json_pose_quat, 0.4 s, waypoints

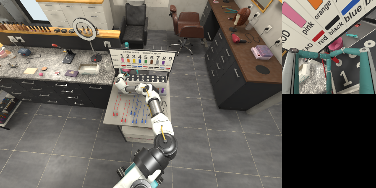R 859 -520 1039, 71 -57 -41, -48 3 -88, 0, tips 0 0 168, 10 4 168, -8 4 166. Base. Head -42 57. Camera 27 -56 2044, 40 -35 -85, -66 -75 0
{"arm": {"position": [0.859, -0.520, 1.039], "rotation": [0.163, -0.465, 0.699, -0.519], "gripper": 0.000, "thumb": [0.000, 0.000, 0.168], "index": [0.010, 0.004, 0.168], "middle": [-0.008, 0.004, 0.166]}, "base": [0.000, 0.000, 0.000], "head": [-0.725, 1.003]}

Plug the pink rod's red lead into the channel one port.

{"arm": {"position": [0.856, -0.516, 1.022], "rotation": [0.167, -0.458, 0.703, -0.517], "thumb": [0.000, 0.004, 0.165], "index": [0.002, 0.001, 0.164], "middle": [-0.005, 0.002, 0.164]}, "head": [-0.723, 1.003]}
